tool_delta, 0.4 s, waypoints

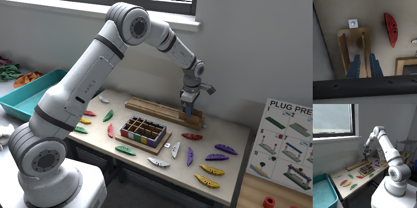R 147 614 820, 1 100 0, -46 0 -89, 20. Base. Camera 688, 0 57 82, 100 0 0

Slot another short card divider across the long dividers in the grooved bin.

R500500518500500500480 B500500500
